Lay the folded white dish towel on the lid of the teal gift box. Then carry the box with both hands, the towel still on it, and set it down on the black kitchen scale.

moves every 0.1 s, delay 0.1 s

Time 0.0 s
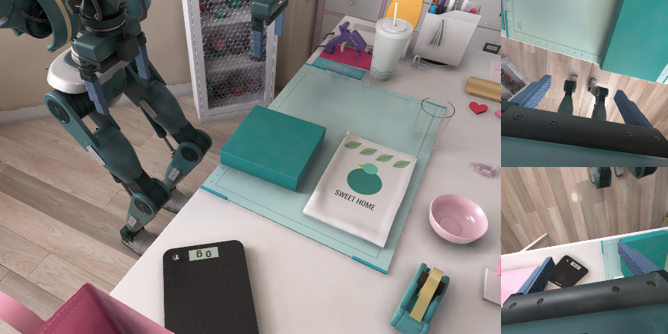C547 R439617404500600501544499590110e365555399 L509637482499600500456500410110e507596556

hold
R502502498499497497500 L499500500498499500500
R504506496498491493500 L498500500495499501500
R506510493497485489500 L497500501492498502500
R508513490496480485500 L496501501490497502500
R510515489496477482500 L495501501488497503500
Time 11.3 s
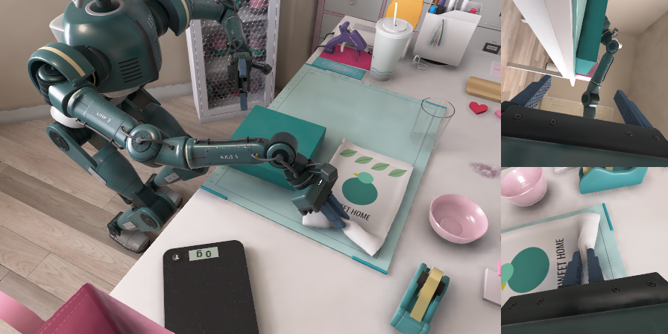C547 R552682381566566465453500412011e443660412 L493681489507500400500400500110e473683617

R503483512502499501500
R505469520502499500500
R505459524502499499500
R503456528503499499500
R500458532504498498500
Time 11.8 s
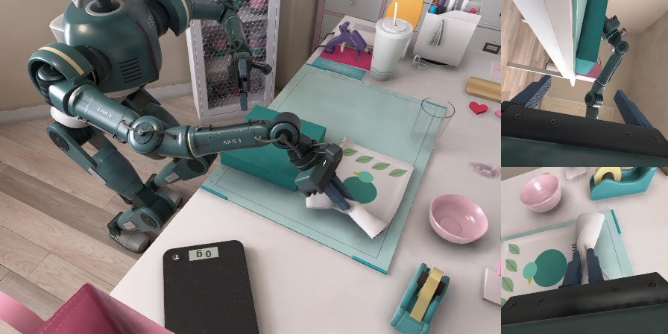C547 R554671389567567467454502411011e445655415 L493681489507500400500400500110e473683617

R497460535504498498500
R494463537505497498500
R492464539505497498500
R490466538505497498500
R490466540505497498500
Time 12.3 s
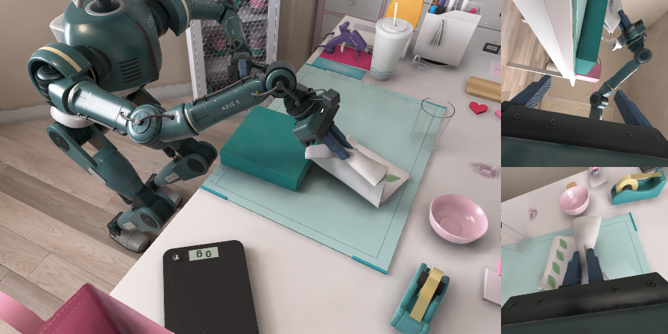C547 R550648409570567475458511410011e445647415 L493681489507500400500400500110e473683617

R489467540505497498500
R489467541505497498500
R489469541505497498500
R488470543506497498500
R487474544506497498500
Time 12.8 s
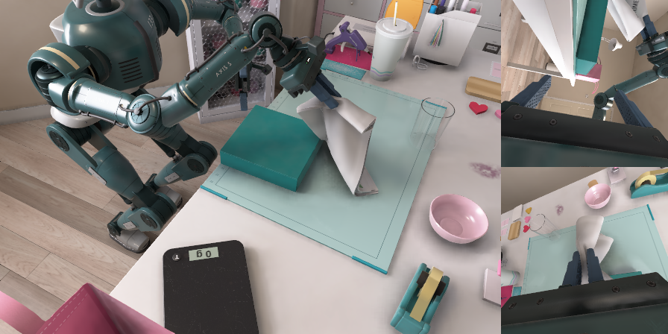C547 R543632431573566485463520409011e446641419 L493681489507500400500400500110e473683617

R487476545507496498500
R487477547507496498500
R486479548507496498500
R486481546507496498500
R488484540506496498500
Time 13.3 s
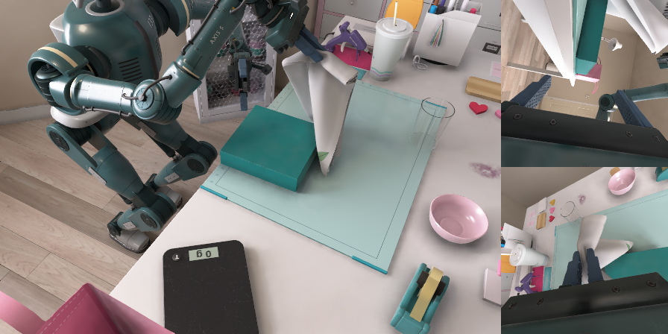C547 R536621452576565495469530410011e448637424 L493681489507500400500400500110e473683617

R490487532505497498500
R493491523504498498500
R495494516503498499500
R497496509
hold
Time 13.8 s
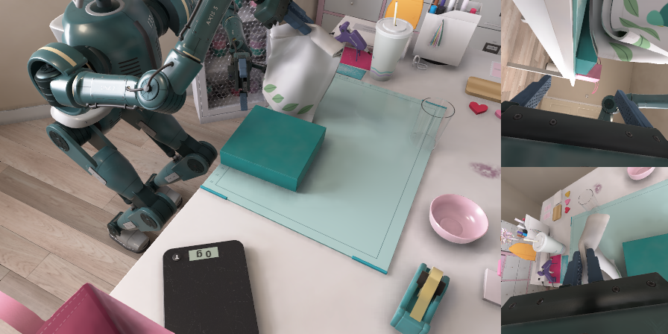C547 R530615468577563504474537411011e450635429 L493681489507500400500400500110e473683617

hold
hold
hold
hold
hold
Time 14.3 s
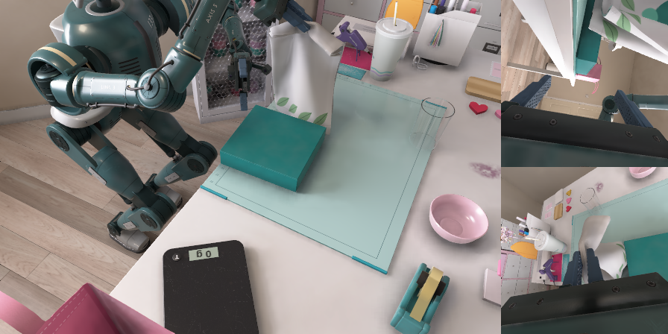C547 R530614469577563504474538411011e450635429 L493681489507500400500400500110e473683617

hold
hold
hold
hold
hold
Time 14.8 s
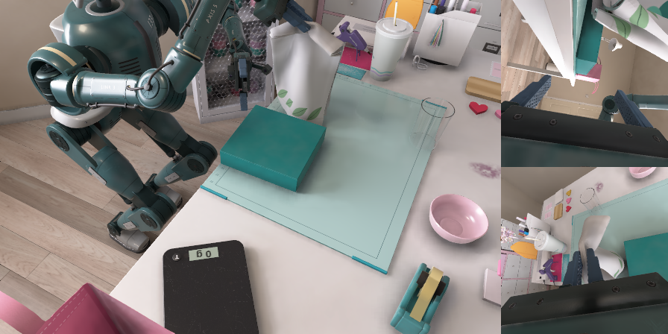C547 R530614469577563504474538411011e450635429 L493681489507500400500400500110e473683617

hold
hold
hold
hold
hold
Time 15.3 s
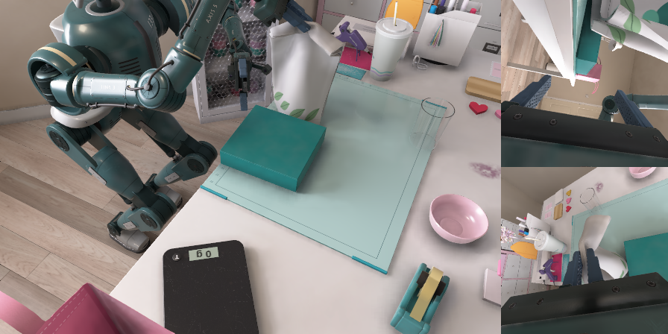C547 R530614469577563504474538411011e450635429 L493681489507500400500400500110e473683617

hold
hold
hold
hold
hold
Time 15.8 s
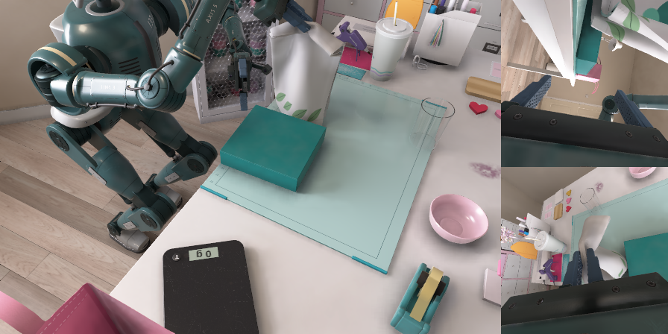C547 R530614469577563504474538411011e450635429 L493681489507500400500400500110e473683617

hold
hold
hold
hold
hold
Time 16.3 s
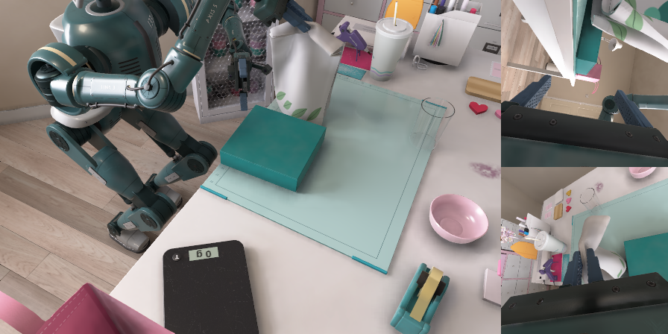C547 R530614469577563504474538411011e450635429 L493681489507500400500400500110e473683617

hold
hold
R500501500
R496508498499500500500
R492516493498501501500
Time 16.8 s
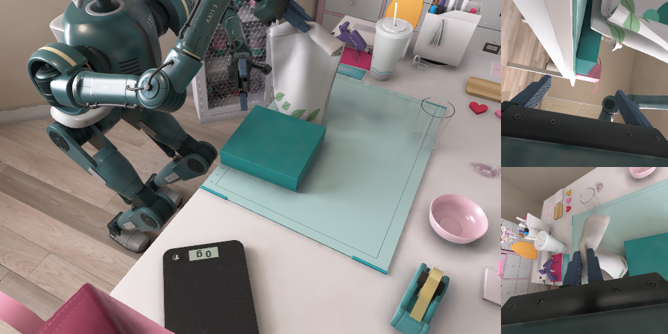C547 R530614469577563504474538411011e450635429 L493681489507500400500400500110e473683617

R487523485496502501500
R483528478495502502500
R482529473496502502500
R483527469497502503500
R483526467497501502500
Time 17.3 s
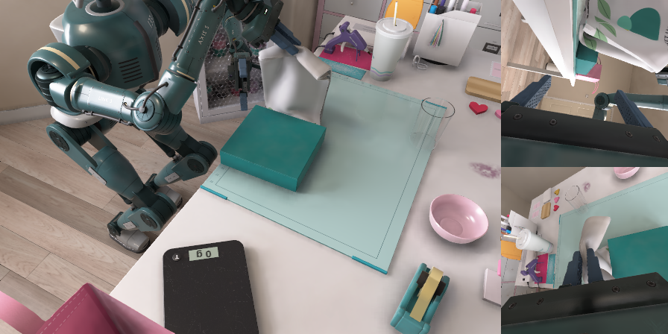C547 R523626460576565497470531410011e447644419 L493681489507500400500400500110e473683617

R482525466497501502500
R483526466497501502500
R483526466497501503500
R484527467496502503500
R484527468494503503500
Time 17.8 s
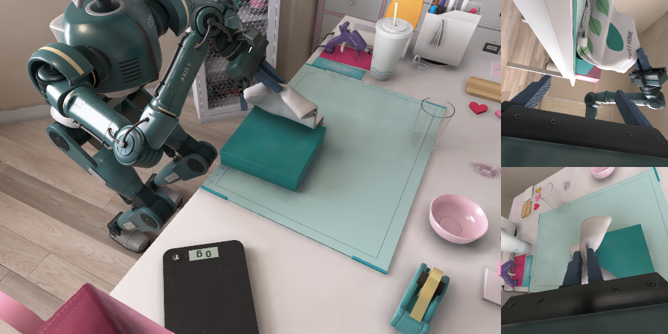C547 R514641440574567492467525409011e435658403 L493681489507500400500400500110e473683617

R485528469493503504500
R485528470494503504500
R486528471494503504500
R487528472492503504500
R488527475493503504500
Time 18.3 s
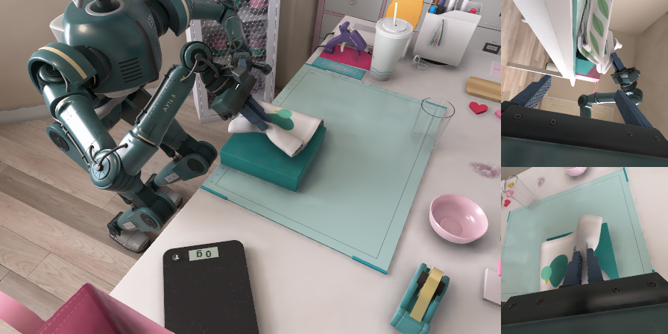C547 R507655425570570482462514409010e425664395 L493681489507500400500400500110e473683617

R489527479494503504500
R492523484495503503500
R495517489495503503500
R497511494496502502500
R498508496
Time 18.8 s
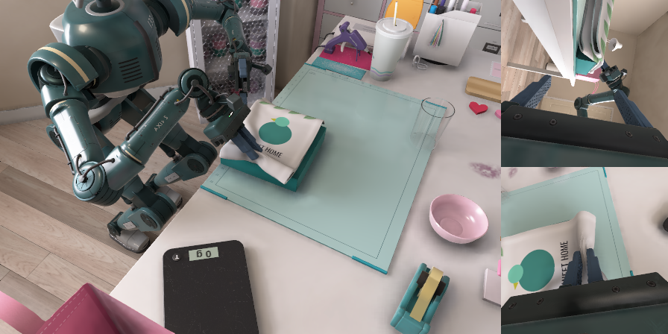C547 R503667415565571472457503410010e417669391 L493681489507500400500400500110e473683617

hold
R499501499
hold
hold
hold
R500500500499500500532
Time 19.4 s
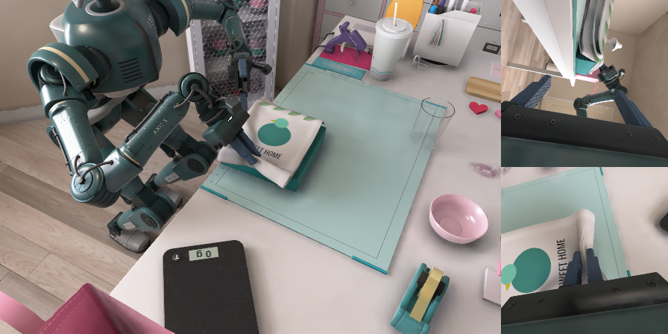C547 R502669414564571470457501410010e415669391 L493681489507500400500400500110e473683617

hold
hold
hold
hold
hold
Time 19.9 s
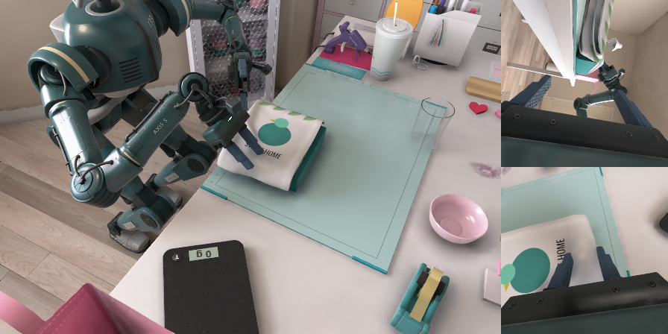C547 R502669414564570469457500410042e415669391 L493681489507500400500400500110e473683617

hold
hold
R501499500501500501500
R504491501502500502500
R510482503503501504505
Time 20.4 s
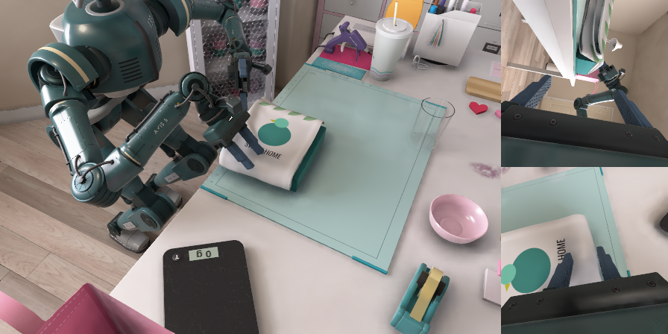C547 R503669414563571470457501410042e416669391 L493681489507500400500400500110e473683617

R519475505504501506500
R529475506505502508518
R539487506505502509500
R546500505505501510520
R548508504504501509500
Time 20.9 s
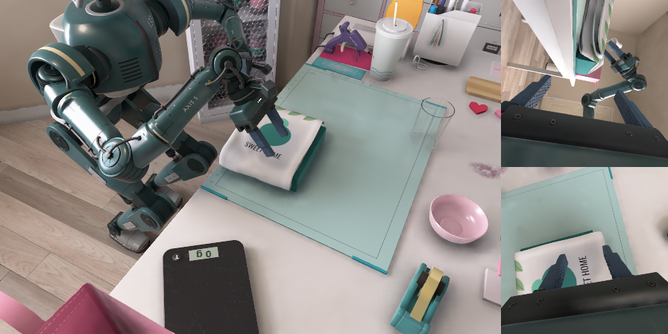C547 R517659417552581474454501411066e431658399 L493681489507500400500400500110e473683617

R547508504504502508520
R539507503503502506500
R531506502502501505500
R525505501502500504500
R524507502502501504504
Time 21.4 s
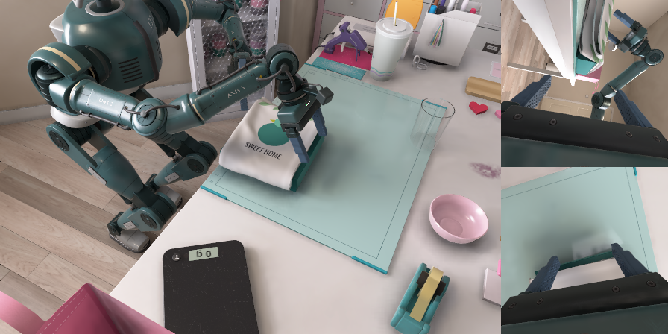C547 R538663420539589479452500412091e447647419 L493681489507500400500400500110e473683617

R520518502501501503500
R514529502501500502500
R507535500
R501533501
R495524503
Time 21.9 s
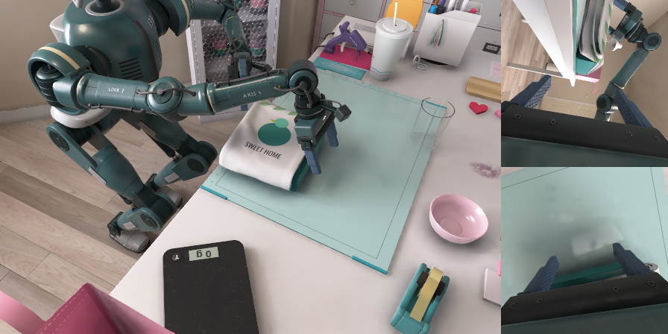C547 R545674421535592481452500412095e453644433 L493681489507500400500400500110e473683617

R489516506
R484507509
R482503510
R481502511
R481501511
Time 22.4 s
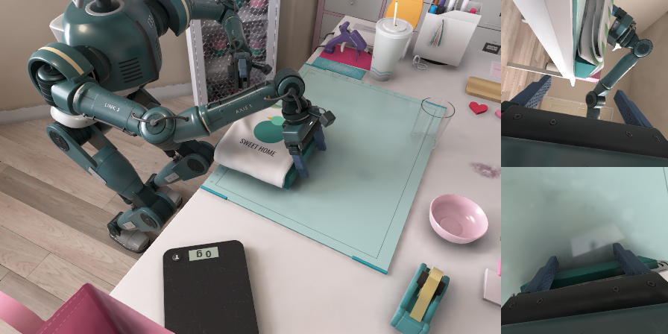C547 R538680425536591481452500412095e449656422 L493681489507500400500400500110e473683617

R482501511
R484500509
R493493504
R502485499
R505474498
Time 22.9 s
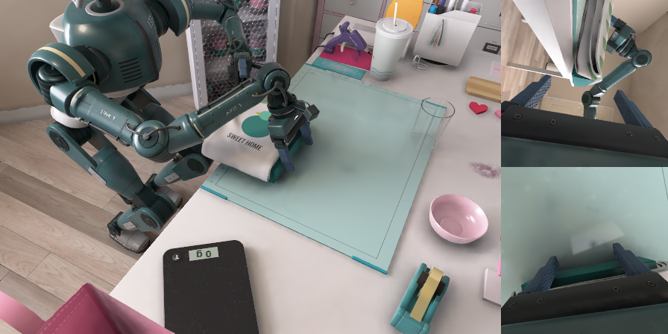C547 R531679428536591481452500412095e445660416 L493681489507500400500400500110e473683617

R503467499
R501467500
R500473500
R500479499
R500484499
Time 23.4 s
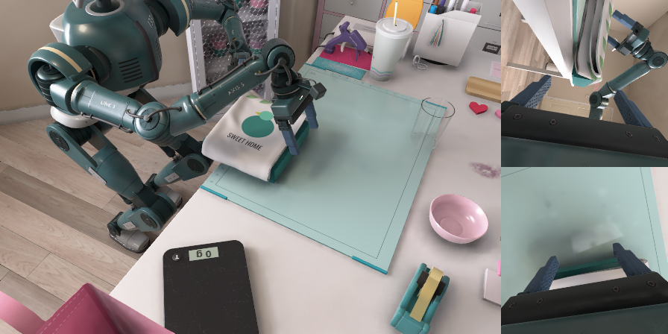C547 R532664428535592481452500412095e448650420 L493681489507500400500400500110e473683617

R500491501
hold
hold
hold
R494498497505508497503
R487495493510516494506
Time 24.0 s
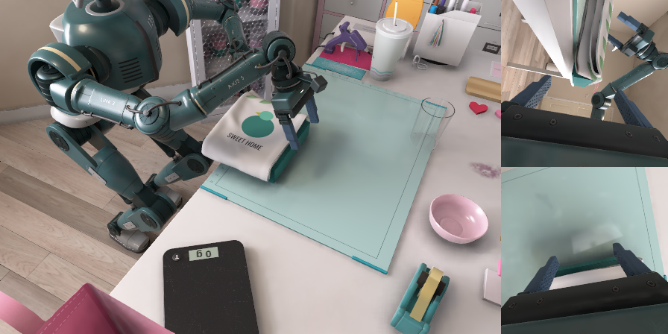C547 R531661428536592481451501413096e448648420 L493681489507500400500400500110e473683617

R479492489516523491500
R475490488520528488504e478519470
R472489486522531487500e475516468
R472489486522531487504e471510467
R471490487522531487500e468513469
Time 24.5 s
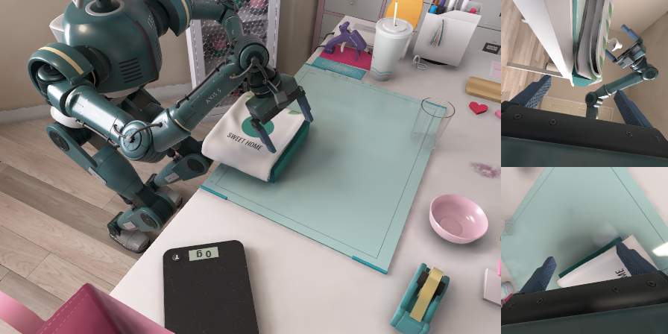C547 R521656423545589491424533444105e440655408 L493681489507500400500400500110e473683617

R471492488522531488500e466511471
R471496490525529491500e469514477
R471497492529526493500e473518483
R472500494532523495500
R472502496533521496500
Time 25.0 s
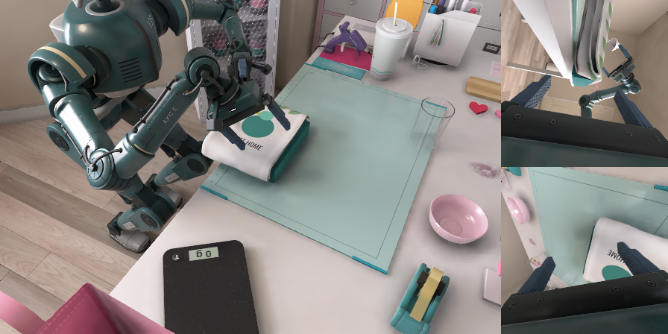C547 R506653416559581501420559511109e423662394 L493681489507500400500400500110e473683617

R471503497534520496500
R470504497534520495500
R471504497535520496500
R472504498534520496500
R473505499534520496500
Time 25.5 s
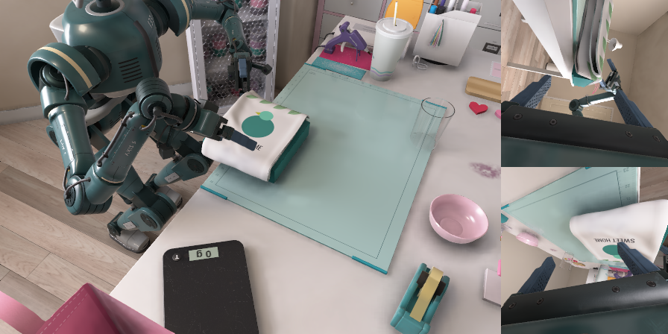C547 R490654414570568524439537570109e408678390 L493681489507500400500400500110e473683617

R474507501534519497500e467537510
R475510503535517500500e472537515
R475512506538513502500
R477514508539510504500
R478515510539509505500
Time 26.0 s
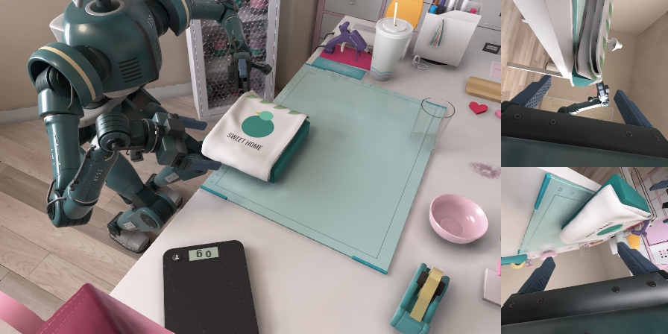C547 R476659414581546537468482593109e390697395 L493681489507500400500400500110e473683617

R479517512539509506500
R480517512538509505500
R483516512538509505500
R486517513539508505500e485532546
R492522517538509505500e485531555
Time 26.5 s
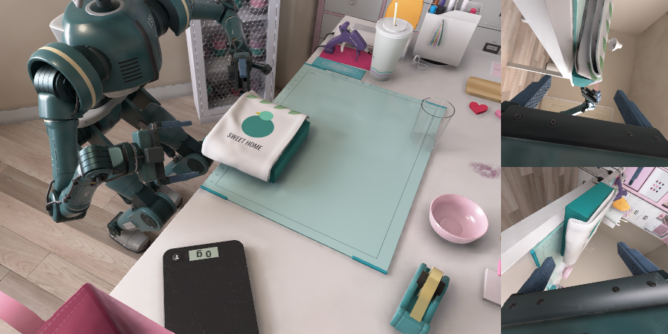C547 R464668420585521549488417555109e377718418 L493681489507500400500400500110e473683617

R496526520535509504500e483527562
R501524519528508503500
R505519515521506502500
R505512511514504502500
R504508507509502501500
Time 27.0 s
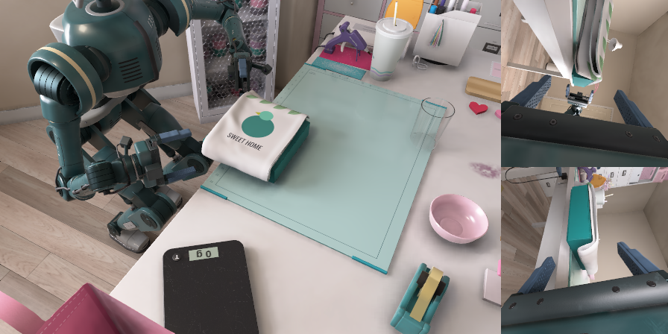C547 R464679429590502543499400506109e370727443 L493681489507500400500400500110e473683617

R502505503505501501500
R501502501
R500500501500500500500
hold
R501500501 L500500498
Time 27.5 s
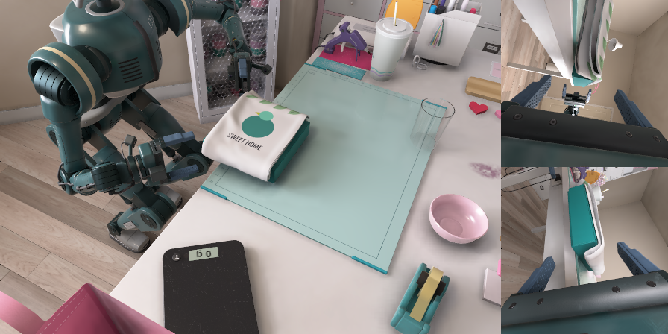C547 R464680430591500542500400500109e370728445 L493681489507500400500400500110e473683617

R506499503500502500500 L501499490
R512498506500504500500 L503499481499501500500
R516498507499505500500 L504498476
R517499508499505500500 L503498474
R517499507500505500500 L504498475
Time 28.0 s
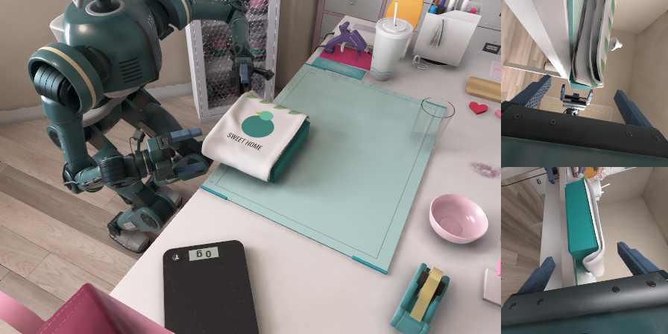C547 R470679433593500537500400501109e372728447 L494680481506499400500400501110e481680611

R520499509500504500500 L503500474
R522499509500504500500 L502500473
R519500507500503500500 L501500477
R514501505500502500500e507500502 L501500484
R507501503e501500499 L500500492
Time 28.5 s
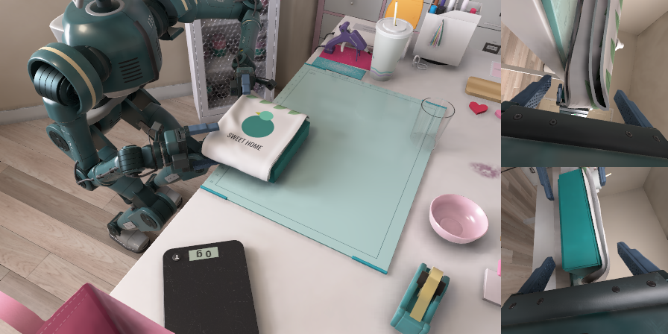C547 R480679437595500530500400500109e379729451 L496680468506500400500400500110e495671598

hold
hold
R499500500500500500497 L500500501500501499497
hold
R500500500500500500497 L500500500500500500497
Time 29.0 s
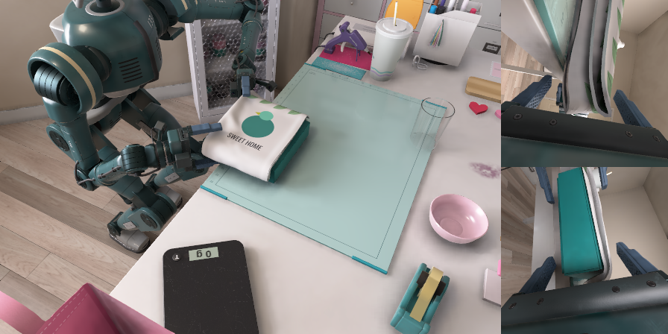C547 R480679438595500530500400500106e380729451 L496680467505500400500400500107e496671596

L500500500500500500497
R500500500500500500497 L500500500500500500497
L500500500500500500497
R500500500500500500497 L500500500500500500497
L500500500500500500497
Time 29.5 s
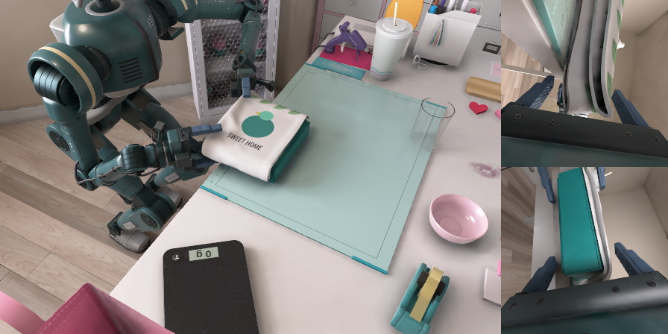C547 R480679438595500530500400500097e380729451 L496680467505500400500400500099e496671596

R500500500500500500497 L500500500500500500497
L500500500500500500497
R500500500500500500497 L500500500500500500497
L500500500500500500497
R500500500500500500497 L500500500500500500497
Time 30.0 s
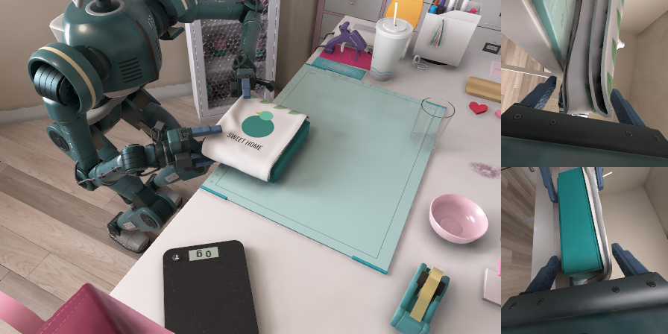C547 R481679438595500530500400500091e380729451 L496680467505500400500400500092e496671596

L500500500500500500497
R500500500500500500497 L500500500500500500497
L500500500500500500497
R500500500500500500497 L500500500500500500497
L500500500500500500497
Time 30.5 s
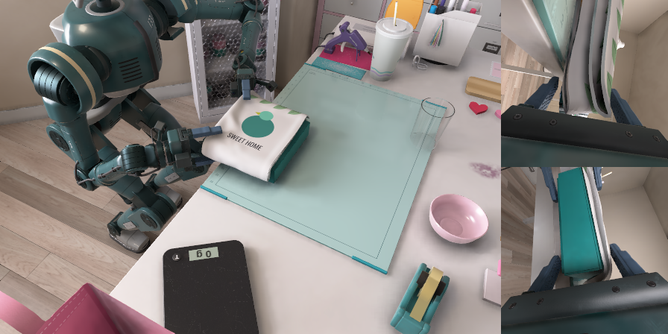C547 R481679438595500530500400500082e380729451 L496680467505500400500400500084e496671596

R500500500500500500497 L500500500500500500497
L500500500500500500497
R500500500500500500497 L500500500500500500497
L500500500500500500497
R500500500500500500497 L500500500500500500497
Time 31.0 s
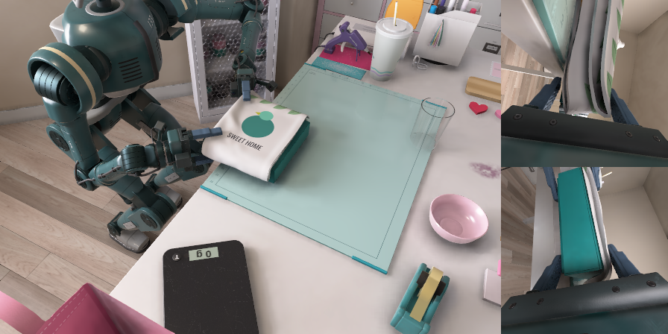C547 R481679438595500530500400500076e380729451 L496680467505500400500400500077e496671596

L500500500500500500497
R500500500500500500497 L500500500500500500497
L500500500500500500497
R500500500500500500497 L500500500500500500497
L500500500500500500497
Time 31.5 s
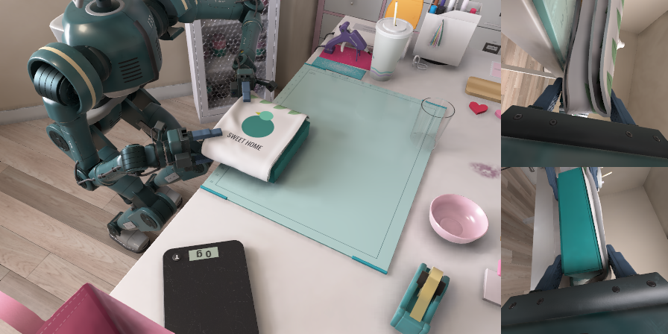C547 R481679438595500530500400500067e380729451 L496680467505500400500400500069e496671596

R500500500500500500497 L500500500500500500497
L500500500500500500497
R500501500500500500497 L500500500500500500497
L500500500500500500497
R500501500500500500497 L500499500500500500497
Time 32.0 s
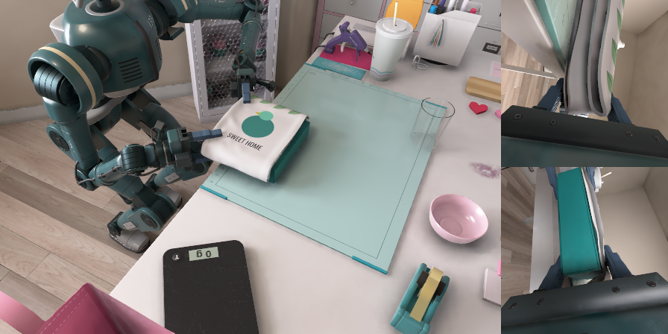C547 R480679438595499530499400500062e380729451 L496680467505500400500400500062e496671596

L500499500500500500497
R500501500500500501497 L500499500500500500497
hold
R500501500499500501497 L500499500499500500497
hold
